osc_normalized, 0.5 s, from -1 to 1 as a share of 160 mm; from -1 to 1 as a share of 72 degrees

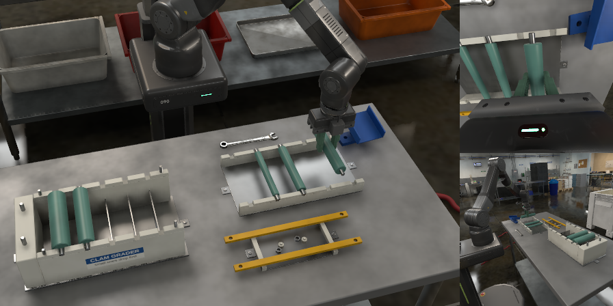R 531 296 91, -1 1 -100, 1 100 1, 29. Base. Camera 1532 -277 1167, -68 21 -70, 28 96 2

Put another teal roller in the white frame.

[0.090, -0.724, 0.161, 0.000, 0.000, 0.000, 0.99, 0.000, 0.000, 0.000]
